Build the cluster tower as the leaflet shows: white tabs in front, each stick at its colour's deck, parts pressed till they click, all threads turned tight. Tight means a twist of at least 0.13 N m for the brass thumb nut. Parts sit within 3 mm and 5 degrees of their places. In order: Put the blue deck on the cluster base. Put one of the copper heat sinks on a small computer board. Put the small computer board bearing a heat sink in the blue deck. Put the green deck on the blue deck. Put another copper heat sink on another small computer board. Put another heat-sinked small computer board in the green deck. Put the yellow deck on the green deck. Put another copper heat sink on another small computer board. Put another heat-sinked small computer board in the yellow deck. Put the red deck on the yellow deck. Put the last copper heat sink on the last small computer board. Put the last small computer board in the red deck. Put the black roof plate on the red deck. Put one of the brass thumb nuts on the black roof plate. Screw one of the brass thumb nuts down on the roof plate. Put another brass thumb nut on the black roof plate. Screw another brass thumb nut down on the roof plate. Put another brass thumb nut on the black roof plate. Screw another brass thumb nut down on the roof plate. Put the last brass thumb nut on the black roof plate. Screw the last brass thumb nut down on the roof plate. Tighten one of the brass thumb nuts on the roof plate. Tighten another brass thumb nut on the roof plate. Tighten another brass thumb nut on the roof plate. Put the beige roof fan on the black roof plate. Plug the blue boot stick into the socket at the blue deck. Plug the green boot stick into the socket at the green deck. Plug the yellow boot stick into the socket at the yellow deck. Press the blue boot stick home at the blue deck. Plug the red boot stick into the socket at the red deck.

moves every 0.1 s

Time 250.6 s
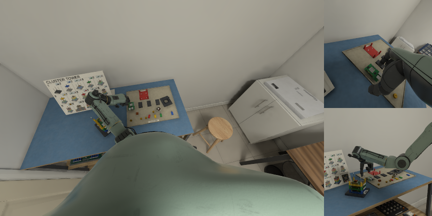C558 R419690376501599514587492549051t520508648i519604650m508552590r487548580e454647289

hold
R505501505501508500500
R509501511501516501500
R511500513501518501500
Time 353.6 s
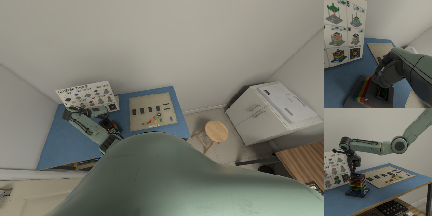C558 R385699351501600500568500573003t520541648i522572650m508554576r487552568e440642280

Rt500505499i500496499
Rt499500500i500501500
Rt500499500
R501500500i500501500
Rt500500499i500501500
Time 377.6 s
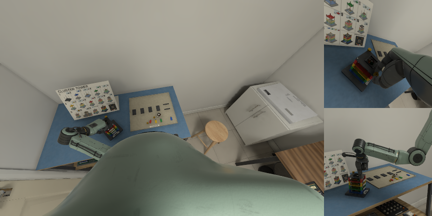C558 R390698322500600500547500588006t520538649i522571651m508554576r487552567e457658261

R502502500499469500500t500499500
R502500500500460500500i499501500
R501500499500460500500t500498500i499502500
R500500500500461500500t500495500i499506499m500500502r500499502
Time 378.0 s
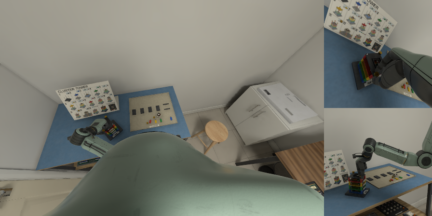C558 R390699322501600499491501600009t520536649i522573651m508554576r487552567e469663258

R500500500501463501500i499506499m500499506r500498506
R500500500501465501500t500498500m500496507r500499506
R501499500500466501500i499501500m500499505r500499507
R501499501500467501500t500501500r500499506
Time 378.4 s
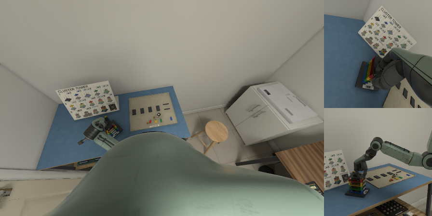C558 R390699322501600500442501582013t520533649i521578650m508552583r487550576e479665256

R500500501500468501500t500501500m500500503r500498505
R500500500500468501500t500502500m500500503r500499503
R500499500500468501500
R500499501499467501500m500500503
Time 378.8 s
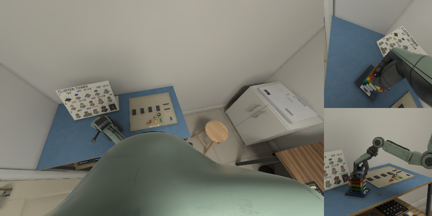C558 R390699322500600501410500545012t520534649i521578650m508552586r487548579e481666258

R500500501499467500500
R500500501500467500500m499500503
R500499500500465500500
R500500500499464500500m500501502
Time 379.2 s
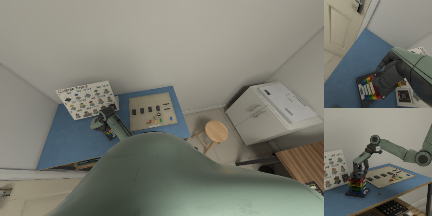C558 R390699322500600501400500494011t520535649i521578650m508552589r487548580e477663266

R500500500499462500500t500501500i500498500
R500500501499460500500t500504500i501495500
R500499501499458499500t500504500
R500499501499469499500t499504500i500495500
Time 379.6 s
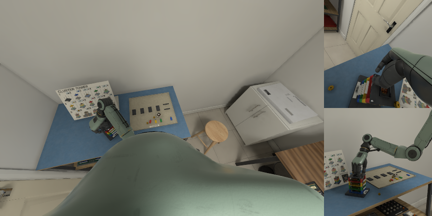C558 R390699322500600501421500439006t520538649i522573650m508553590r487548580e467657279

R500499500499488500500t500504500i500495500
R500500499499511500500t500504500i500495500
R501500499500531499500t500504500i501495500
R501499499500540500500t500504500i501495500
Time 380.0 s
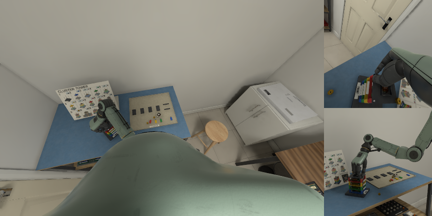C558 R390699322501600500408500460000t520543649i522567650m508553590r487548580e469658278

R501499499500541501500t500504500i501495500
R500500500500539500500t500504500i500495500
R499500500501537500500t500504500
R499500500501535500500t500504500i500499500
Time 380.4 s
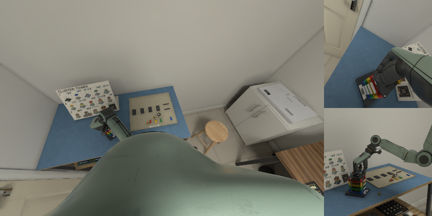C558 R390698322500600500401501516000t520547649i522563651m508553590r487548580e478664265

R501500500501534501500t500502499i501497499m500500499
R501500500501533501500t500505498i501493498m500500497r500500498
R500500500501532500500t500502498i501495498m500499496r500500496
R500501500500532500500t500503499m500500496
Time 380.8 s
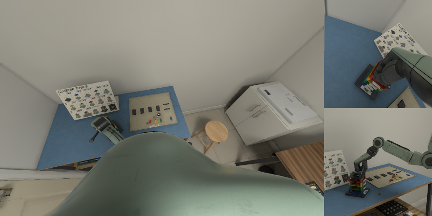C558 R390698322500600500421500562000t519546648i523561650m508552586r487548577e481666258

R500501500500532500500t500504499i500496499m500500496r500500497
R500501500501531499500r500501498
R500500499501532499500i500499500m500500499r500501499
R500500499500533500500t500506499i500498499m500500501
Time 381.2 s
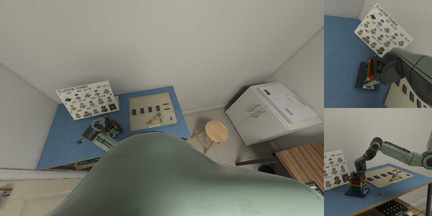C558 R390698322499600500460500592000t519547649i522562650m508552583r487549574e479665256

R500501500500534500500i501497499m499500500
R500501500500536499500i501497499m500500499r500500499
R499501500500538499500
R499501500499541499500i501495498
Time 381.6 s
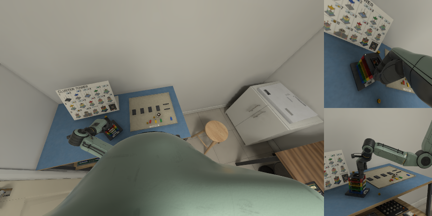C558 R390699322499600500515500599000t519548649i523563651m508553583r487549574e469663257

R499500500499542499500
R499500500500520499500t500501499i500497499
R499500500500486499500t500494500i499505501m500500503r500500503
R502499499499465499500t500488500i498516501m500500506r500499506
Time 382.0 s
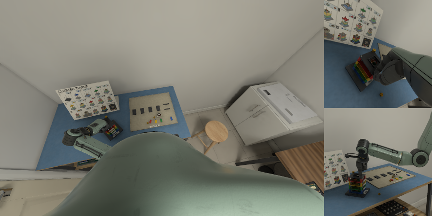C558 R390699322500600500525500597000t519545649i522565651m508552584r487549575e462660259

R503499499499460500500t500487500i498515500m500500506
R501499500500460501500
R499500501500462501500t500496500
R499501501500464500500t500499500
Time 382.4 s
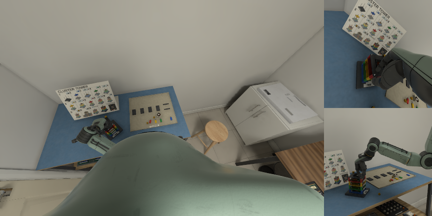C558 R390699322501600500467501595012t519534649i521578650m508552589r487548579e475665256

R499500500501466501500
R500499500500467501500
R501499500500467501500t500501500
R500499501500467501500
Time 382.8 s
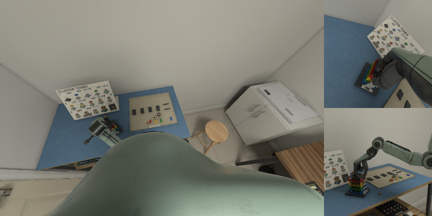C558 R390699322501600500426500567012t519534649i521578650m508552589r487548579e481666256

R500500501500467501500
R500500501499467501500
R500500500499467501500
R500499500500467501500
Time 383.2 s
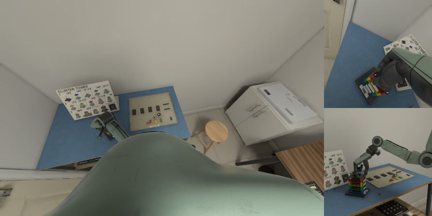C558 R390699322500600500403500523012t519535649i521578650m508552589r487548579e480665261

R500499501500466500500
R499499501499464500500
R499499501499462500500i500499500
R500500501499460500500t500504500i500495500
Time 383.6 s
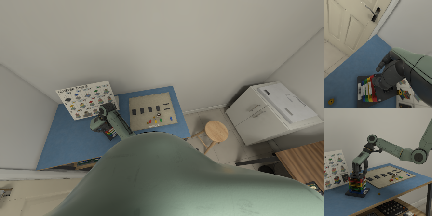C558 R390699322500600501405500468011t519535649i521578650m508552589r487548579e474661272

R500499500499457500500t500505500
R500498501499465500500i500494500
Rt500504500i501495500
R500500500500507500500t500504500i501494500
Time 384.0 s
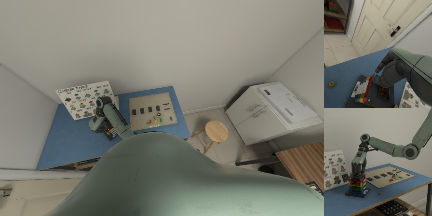C558 R390699322500600500423500436002t519540649i521571651m508552589r487548579e466655282

R501500499500528500500t500504500i501494500
R501499499500539500500t500504500i501494500
R501499499500540500500t500504500i501495500
R500500500500539500500t500504500i500496499
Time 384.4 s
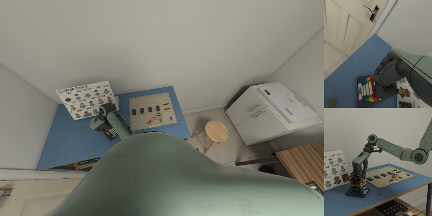C558 R390699322501600500401501486000t519545649i522565651m508552589r487548579e473661272

R499500500500538501500t500504500
R499500500501535501500t500504500
R500500500501533500500t501502499i501495499
R501500500501533500500t501502499m500500497r500500498
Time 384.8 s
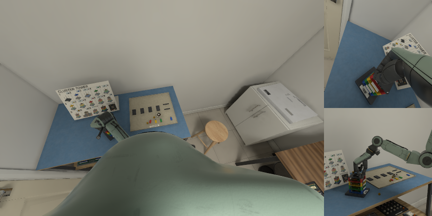C558 R390699322500600499408501538000t520547649i522563651m508552589r487548579e480665261

R500500500501533500500t500502499m500500496r500500496
R500501500501532500500t500504499i501495499m500500496
R500501500501531500500m500500496r500501497
R500500500500531500500r500501498
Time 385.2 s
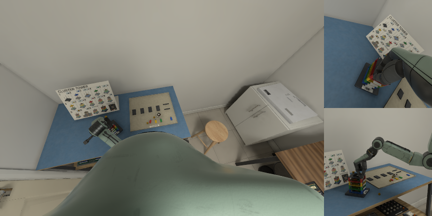C558 R390699322500600500437500577000t520547649i523562650m508553584r487549575e481666256

R501500500500532500500r500501498
R500501500500532500500
R499501500500525499500
R500500499500512499500i500495499
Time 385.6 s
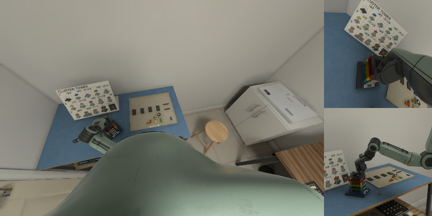C558 R390698322500600500473500596000t520547649i523562650m508553583r487550573e476665256

hold
R501500500
Rt500504499i500498499
Rt500504499r500500501
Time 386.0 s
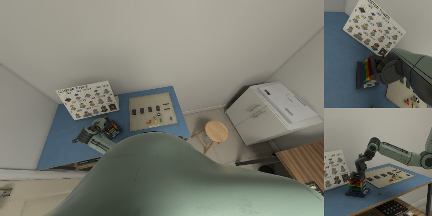C558 R390698322500600500473500596000t519546649i523561650m508553583r487550573e475665256

R500501500500508500500t500503499i501500500m500500501
R500501500500523500500t500503499i500502500m500500503r500499503
R499501500500534500500m500500504r500499503
R499501500500539499500r500499503
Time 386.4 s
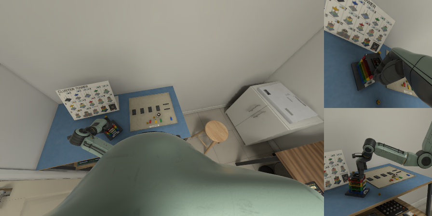C558 R390699322499600500511500599000t519545649i523561650m508552586r487549577e469663257

R499501500500542499500m500500502
R500500500500530499500t500503499r500500501
R500500499499497499500t500498499i499509502m500500502r500500501
R501500499499469499500t500491499i499510500r500500502
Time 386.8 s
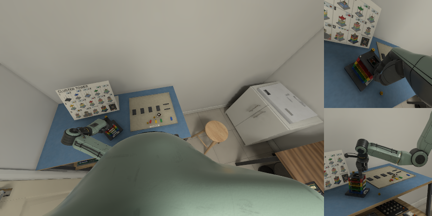C558 R390699322500600500529500596000t519544649i523563650m508552588r487548578e461660260

R502500500500460500500t500488500i498518501m500500502
R501500500500460501500t500491500i498515499
R500499500500461501500i499509500
R499500500501463501500
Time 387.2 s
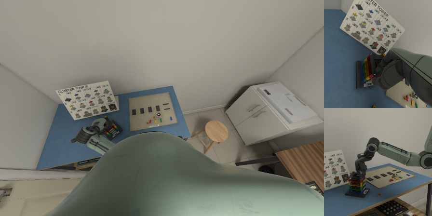C558 R390699322501600500471501596012t519534648i521578650m508552590r487548580e474664256

R499500501501466501500
R500499500500467501500
R501499500500467501500i499500500
R500499501500467501500
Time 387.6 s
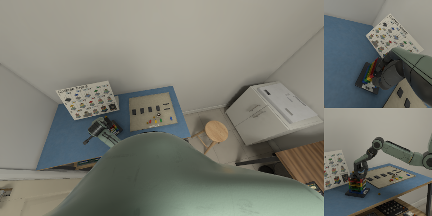C558 R390699322501600500428501570013t519534648i520579650m508552590r487548580e481666256

R499500501500467501500t500501500
R500500501500468501500
R500499501500468501500
R500499501500467500500
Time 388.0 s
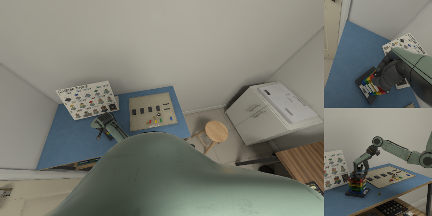C558 R390699322500600501404500527012t519535648i520579650m508552590r487548580e480665260

R500499500499466500500
R500499501499464500500
R500500501500463500500
R499500501499461500500t500502500i501496500
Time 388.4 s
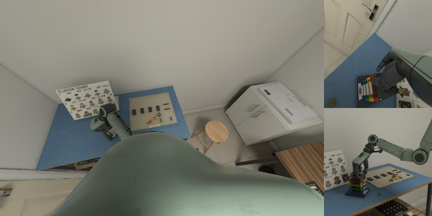C558 R390699322500600501404501473012t519535648i520578650m508552590r487548580e474662271

R499499500499458500500t500504500i501495500
R500498501499461500500i501495500
R500499501499478500500t500503500i500495500
R500499500500500500500t500503500i500495500
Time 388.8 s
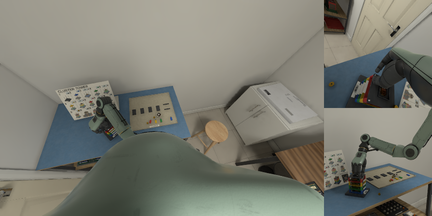C558 R390699322500600500424500435004t519539648i521572651m508552590r487548580e466655282

R501500499500522500500t500503500i501495500
R501500499500537500500t500503501i501494500
R501499500500541500500t500503500i501494500
R500499500500539500500t500504500i500494499
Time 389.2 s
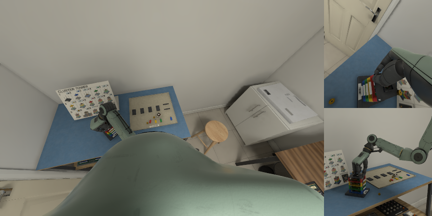C558 R390698322500600500402500482000t520543649i522565651m508552590r487548580e473661273

R499500500500538500500t500505500i500496499
R499501500501536501500t500505500i500498500
R501500500501534501500t500505500
R501500500501533500500t500502499i500498499
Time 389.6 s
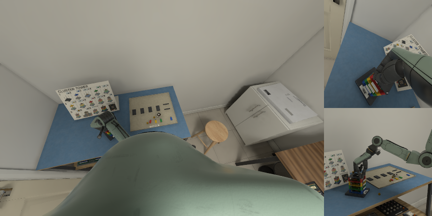C558 R390699322500600499406500535000t520547649i522563651m508552590r487548580e480665262

R500501500501532500500t500504498i501494498m500500498r500500498
R500501500501532500500t500504499i500497499m500500497r500500497
R500501500500532500500i500499500
R500501500500532500500
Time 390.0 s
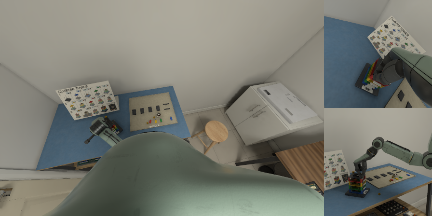C558 R390699322499600499434500575000t519546649i522561650m508552587r487548577e481666256

R501501500501532499500r500500501
R500501500501532499500t500506499i500497499r500501500
R500501500500533500500i501496499m500500498r500501499
R500501500500535500500t500505498i501494498m500500497r500501497
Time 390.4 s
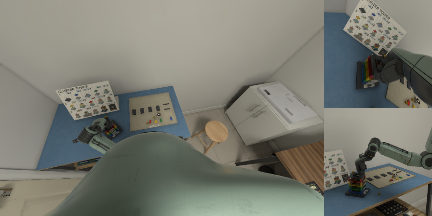C558 R390699322499600500479500598000t519548649i522563651m508552586r487549576e476665256

R499500499500537499500m500500497
R499500499499540499500m500500498r500500498
R499501500499542499500
R499500500500535499500t501504499i501495499m500500499
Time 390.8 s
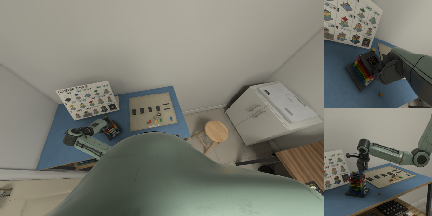C558 R390699322499600500532500595000t519548649i522563650m508553583r487549574e462660260

R499500499500503499500t500499499i500501500m500500501r500500501
R500500500499472499500t500491500i498513502m500500504r500499504
R502500500499460499500t500487500i498516501m500500506r500499506
R502500499500460500500i498518501
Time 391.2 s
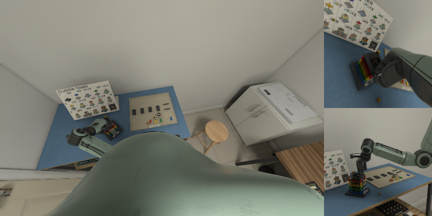C558 R390699322501600500510500600002t519540649i521570652m508552587r487548578e467662258

R501500500500461501500i499510498
R499500500500463501500i500504498
R499500500500465501500i500501499
R500500500500466501500
